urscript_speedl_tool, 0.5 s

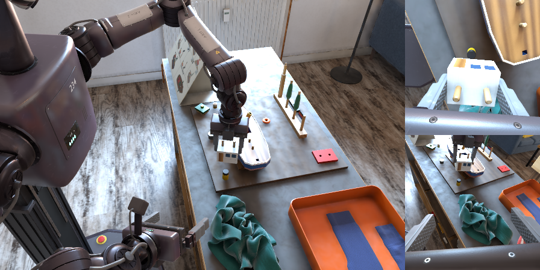R -57 623 383, 42 52 75, 91 -28 -31, 110. L 74 767 735, 0 100 0, 99 0 -16, 65. Base. Camera 945, -1 69 72, 100 1 0

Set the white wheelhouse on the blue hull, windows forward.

speedl(in_tool([0.000, 0.000, 0.000, 0.00, 0.00, 0.00]), a=5) # right
rq_move(0) # right
speedl(in_tool([-0.011, 0.064, -0.058, 0.00, 0.00, -0.71]), a=5) # left
rq_move(126) # left
set_base([0.000, 0.000, 0.000])
